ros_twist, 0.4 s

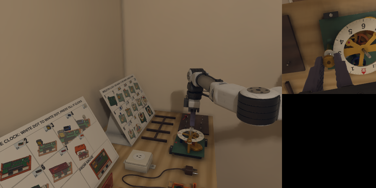R 760 -69 904, 2 0 -100, -25 97 0, 19. Base. Camera 570 791 1305, 45 -84 -29, -88 -47 -2

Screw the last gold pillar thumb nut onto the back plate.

twist: {linear: {x: 0.004, y: 0.003, z: -0.009}, angular: {x: -0.02, y: 0.03, z: 0.00}}
gripper: {position: 0.009}
cmd_vel: {linear: {x: 0.000, y: 0.000}, angular: {z: 0.000}}
